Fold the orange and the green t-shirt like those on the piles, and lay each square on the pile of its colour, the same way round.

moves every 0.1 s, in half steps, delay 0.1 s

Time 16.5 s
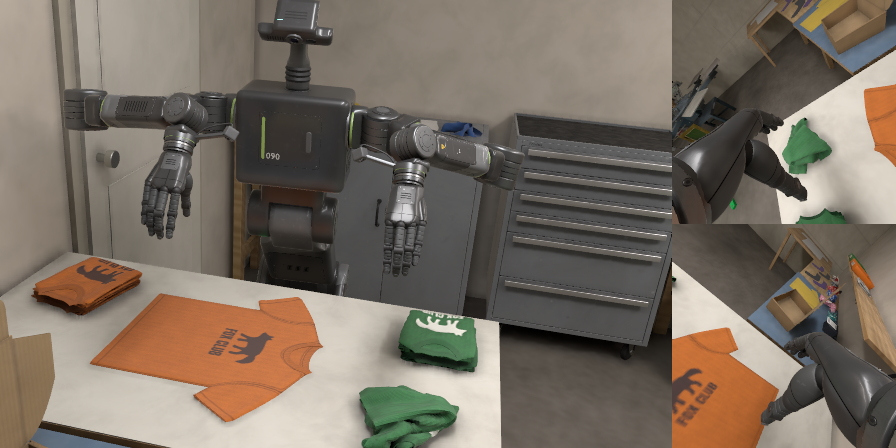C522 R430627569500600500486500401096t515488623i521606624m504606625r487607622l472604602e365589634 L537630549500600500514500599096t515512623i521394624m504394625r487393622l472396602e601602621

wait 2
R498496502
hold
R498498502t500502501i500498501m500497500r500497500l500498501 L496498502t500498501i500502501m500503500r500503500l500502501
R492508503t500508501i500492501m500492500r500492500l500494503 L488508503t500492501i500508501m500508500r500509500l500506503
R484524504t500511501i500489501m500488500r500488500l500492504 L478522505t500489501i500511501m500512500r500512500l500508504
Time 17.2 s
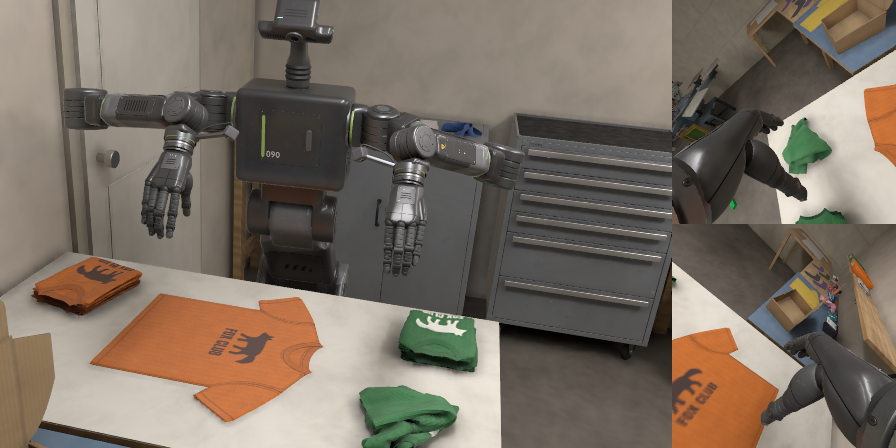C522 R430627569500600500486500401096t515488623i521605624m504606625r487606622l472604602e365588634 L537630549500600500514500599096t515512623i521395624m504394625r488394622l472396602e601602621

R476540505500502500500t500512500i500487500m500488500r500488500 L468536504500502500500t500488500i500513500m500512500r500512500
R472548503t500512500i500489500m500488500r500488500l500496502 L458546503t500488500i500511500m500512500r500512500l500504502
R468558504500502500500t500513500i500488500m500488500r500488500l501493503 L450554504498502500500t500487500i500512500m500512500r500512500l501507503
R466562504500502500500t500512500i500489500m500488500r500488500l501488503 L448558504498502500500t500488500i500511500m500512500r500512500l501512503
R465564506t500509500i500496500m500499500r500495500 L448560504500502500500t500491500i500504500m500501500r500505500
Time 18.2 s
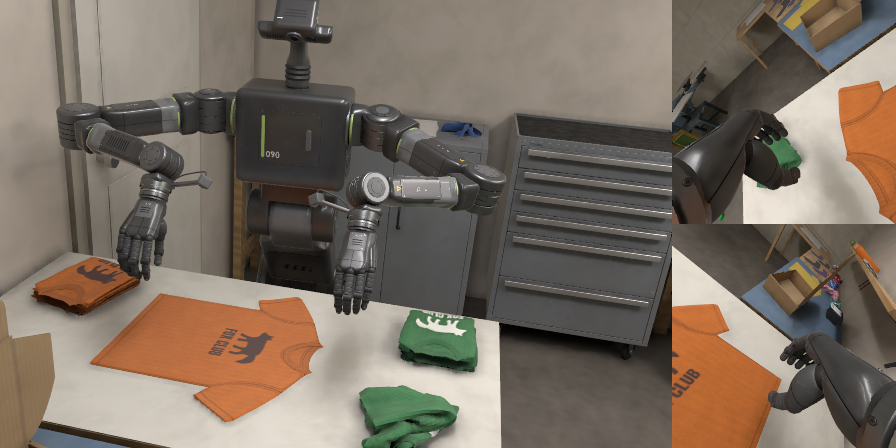C522 R415656570500600500483500402049t515516624i521579625m504581625r488580622l473583609e357602644 L515657550500600500518500598050t515485624i521421625m504419625r488419622l473417609e589614612

R466564504t499493501i500503501m500500501 L448560504t500506501i500497500
R466564504500504500500i500502500l500499500 L448560504500502500500
R466562504 L448560502500502500500i500498500
R466564504498502500500 L448562504
R466564504498502500500 L450562504498502500500
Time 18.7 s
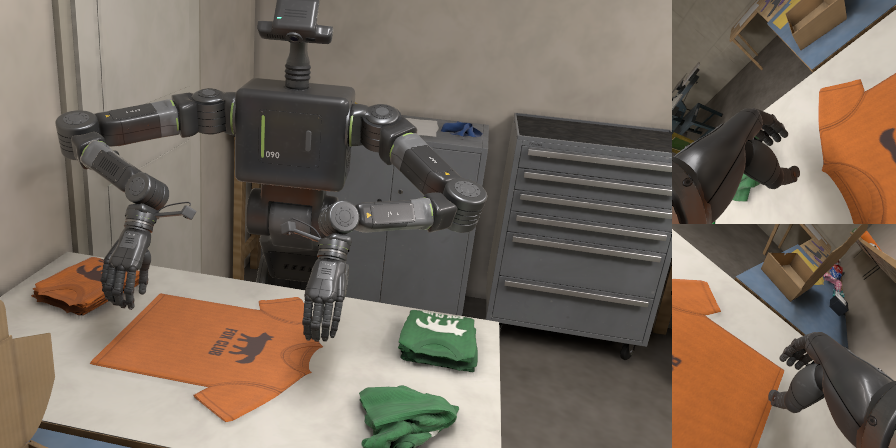C522 R407672570500600500481500402049t515515624i521579626m504579626r488580622l473582609e355609649 L502672550500600500519500598049t515485624i521421625m504421625r488420622l473417609e579624607

R466562504e497516510 L450560502498504500500
R470556504500502500500 L454554504
R474550503 L462546503e463522492
R480538504500502500500 L472536503e471514495
R488526503 L480524502
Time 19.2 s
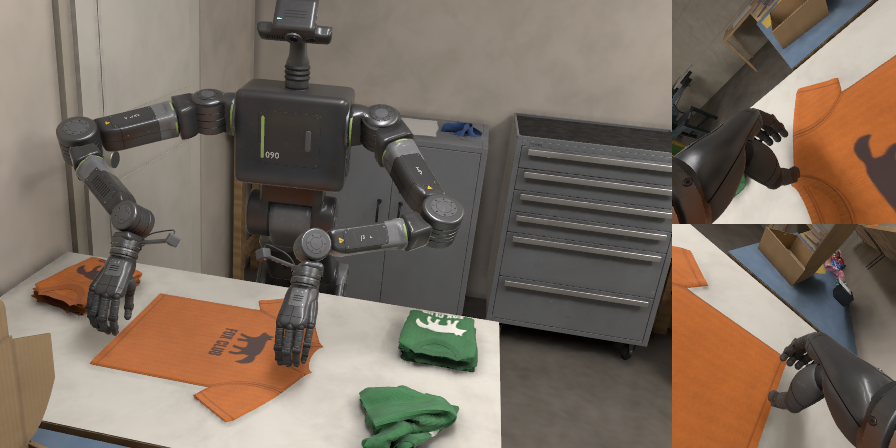C522 R397689571500600500479500402050t515514624i521579625m504579626r488580622l473582609e354614652 L488689551500600500521500598050t515486624i521421625m504421625r488420622l473417609e567632604

R496510502498502500500 L490510501
R500502502 L498502502500502500500
hold
hold
hold
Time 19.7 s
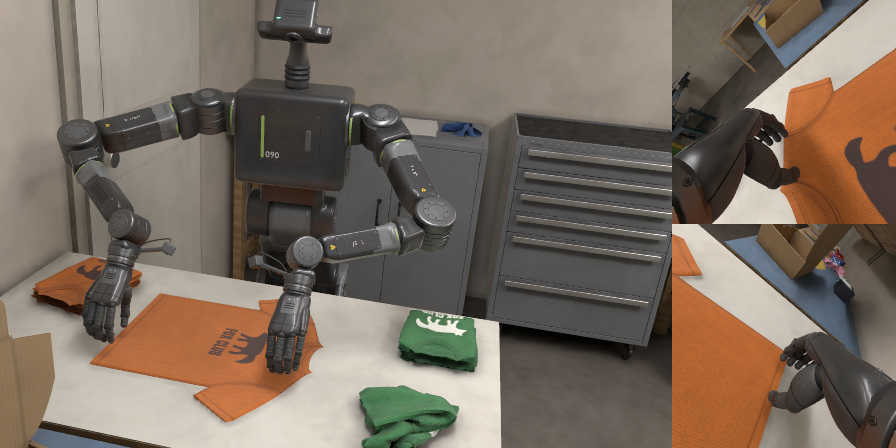C522 R395693571500600500478500402050t515514624i521579625m504579626r488580622l473582609e354615653 L485693551500600500522500598050t515486624i521421625m504421625r488420622l473417609e564634604

hold
R502496502
R504494502 L502496502
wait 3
R502502502 L502504502
R500512502 L502514502
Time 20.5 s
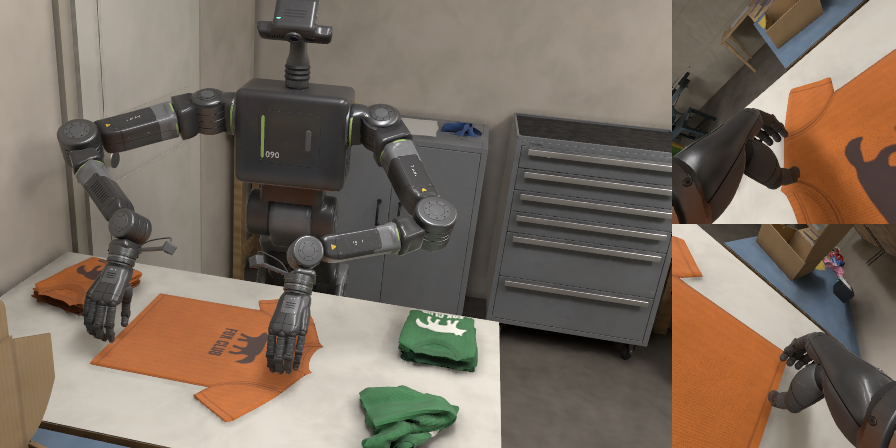C522 R396693571500600500478500402050t515514624i521579625m504579626r488580622l473582609e354615653 L485693551500600500522500598050t515486624i521421625m504421625r488420622l473417609e565634604

R500520502 L502520502
R502522502 L502520502
R502516502 L502516500
R502510502 L502512502
R500504502 L502506502
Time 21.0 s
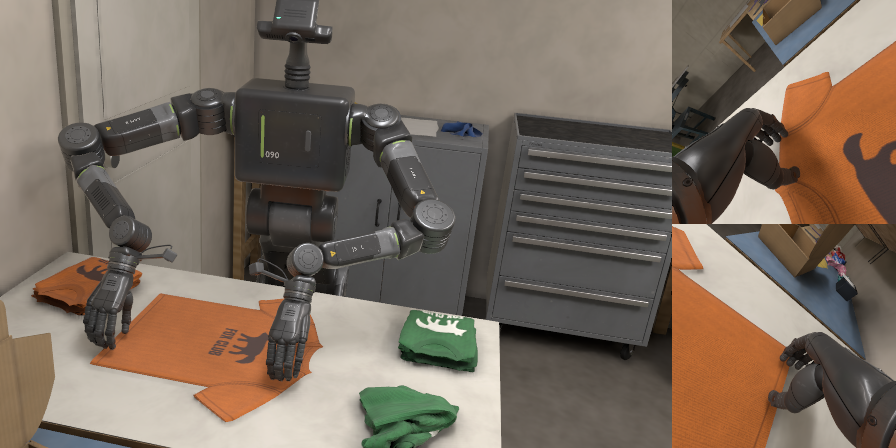C522 R396698571500600500478500402050t515514624i521579625m504579626r488580622l473582609e355617652 L486697551500600500522500598050t515486624i521421625m504421625r488420622l473417609e564636605

R502504502 L502504502
R502504502 L500504502
R502506502 L500506502
R502504502 L502506502
R502504502 L502504500
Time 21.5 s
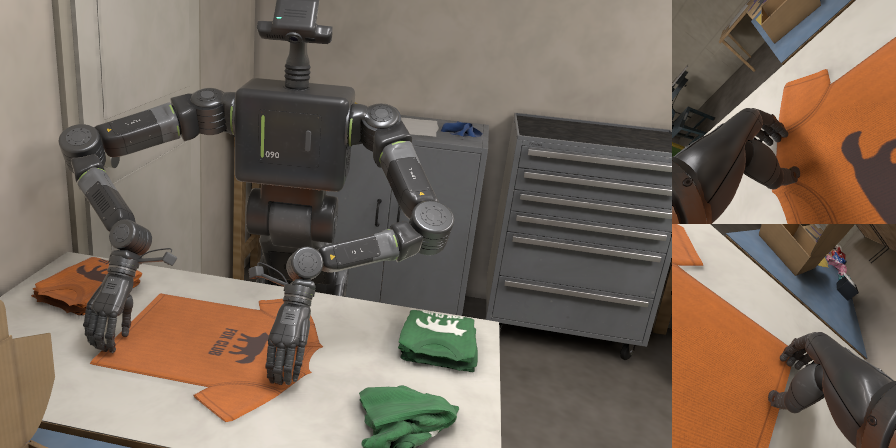C522 R396699571500600500478500402050t515514624i521579625m504579626r488580622l473582609e356618652 L485699551500600500522500598050t515486624i521421625m504421625r488420622l473417609e563637605

R502504502 L502504500
R500504502 L500504502
R500504500 L500504502
R502504500m500500499 L500504502
R502506502 L502506502
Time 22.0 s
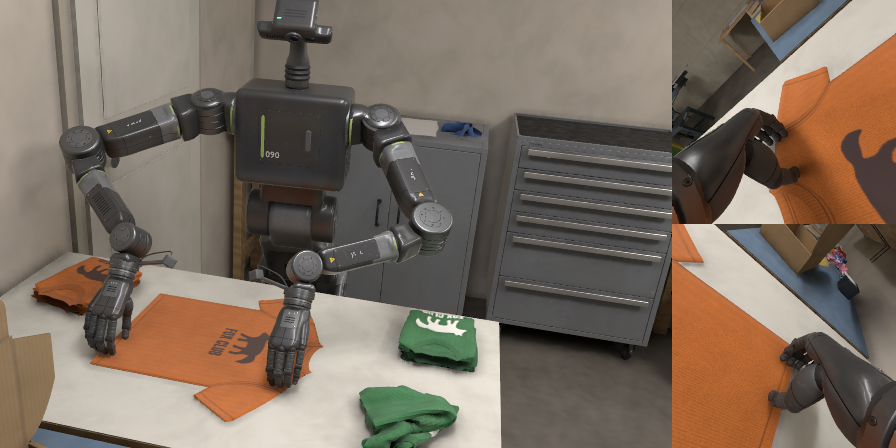C522 R396701571500600499478500402050t515514625i521579625m504579626r488580622l473582609e356619652 L486701551500600500522500598050t515486624i521421625m504421625r488420622l473417609e563638606

Rm500501500 L502508502
R500504502t501501500m500501500
Lt500499500m500499500
hold
Rm500501501
Lm500499501
Rt501503500i500497500m500499501r500497500l500498500 Lt500497500i500503500m500502500r500503500l500502500
Rt501505500i500495500m500495500r500495500l500496500 Lt500495500i500505500m500504500r500505500l500504500
Rr500495500l500496500 L502506502m500505500r500505500
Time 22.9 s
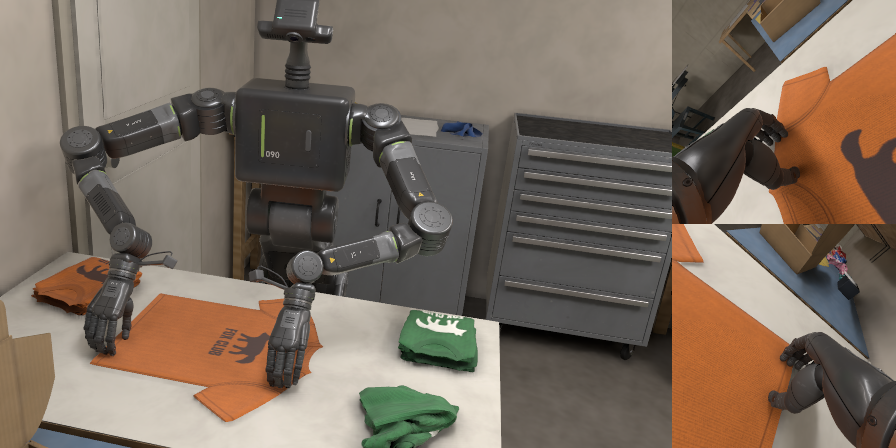C522 R396701571500600499478499402050t515514624i521579625m504579625r488580622l473581609e356619651 L486701551500600499522501598050t515486624i521421625m504421625r488421622l473418609e563638606

Rt500505500i500495500m500495500r500495500l500496500 Li500505500r500505500l500504500
Rt500505500i500495500m500495500r500495500l500496500 Lt500495500i500505500m500504500r500505500l500504500
Ri500495500m500495500r500495500l500496500 Li500505500m500505500r500505500l500504500
Rt500505500i500495500m500495500r500495500l500496500 Lt500495500i500505500r500505500l500504500
Rt500505500i500495500m500496500r500495500l500496500 Lt501495500i500505500m500504500r500505500l500504500
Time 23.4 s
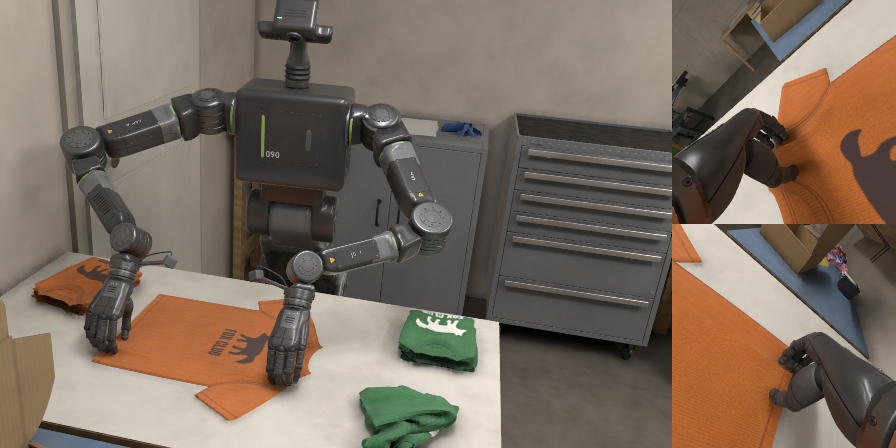C522 R396701571500600499478500402039t515518625i521572625m504571625r488571622l473575609e356619651 L485701551500600499522501598040t514482624i521427625m504428625r488429622l473424609e563638606

Rt500506500i500495500m500496500r500495500l500495500 Lt501495500i500505500m500504500r500505500l500504500
Rt500506500i500495500m500496500r500495500l500495500 Lt501494500i500505500m500504500r500505500l500504500
Rt500506500i500495500m500496501r500495500l500495500 Lt500494500i500505500m500504500r500505500l500505500
Rt500507500i500495500m500496501r500495500l500495500 Lt500494500i500505500m500504500r500505500l500505500
Rt500507500i500494500m500495500r500495500l500495500 Lt500493500i500505500m500504500r500505500l500505500
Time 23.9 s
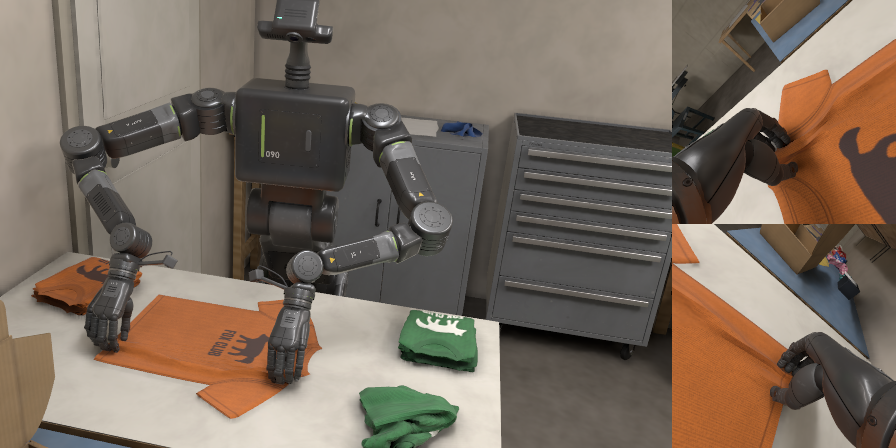C522 R396701571500600500478500402029t515522625i521565626m504565625r488564622l473568609e356619651 L485701551500600500522500598029t515478625i521434625m504434625r488436622l473431609e563638606

Rt501508500i500494500m500494500r500495500l500495500 Lt500493500i500505500m500504501r500505500l500505500
Rt501508500i500494500m500494500r500495500l500495500 Lt500493500i500505500m500504501r500505500l500505500
Rt501509499i500494500m500495500r500494500l500494500 Lt500493499i500506500m500505500r500505500l500505500
Rt500509499i500493500m500494500r500494500l500494500 Lt500492500i500506500m500506500r500505500l500506500
R500504502t500508499i500493499m500495500r500494500l500494500 Li500506500m500506500r500505500l500506500
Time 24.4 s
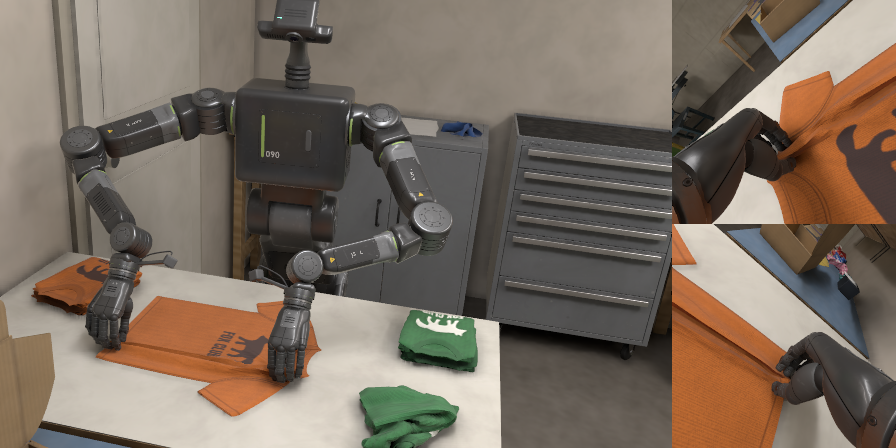C522 R396701571500600499478500402013t515530625i521558626m504557626r488556622l472560609e356619651 L485701551500600499522500598015t515471625i521441626m504440626r488444622l472438609e563638606

Rt500507500i500492499m500495500r500494500l500494500 L502506502t500494500i500506500m500505500r500505500l500506500
Rt500507499i500493498m500494499r500495500l500494500 Lt501492499i500507499m500506499r500506500l500506500
Rt500503499m500494499l500495500 Lt501492499i500507498m500506499l500506500
R500506502t500511497i499494498m500497499 Li500507498l500505500
Rt502524492i498488496m501495497 Lt500497499m500506500
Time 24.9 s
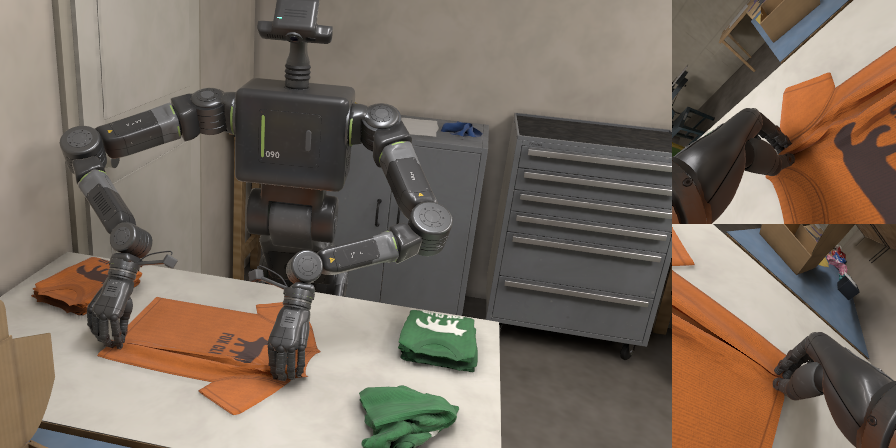C522 R396701571500600499478499402002t515534625i522551626m504551626r488548622l472551610e356619651 L485701551500600499522501598002t515465625i521448626m504448626r488452622l472448610e563638606

Rt504535484i498482492m501492495 Lt501488496m500503498
Rt505537482i498480491m501491495 Lt502475491i498512495m501506496
Rm500490494 Lt504463484i498518492m501509495
Lt505461481i498520490m501510494
hold
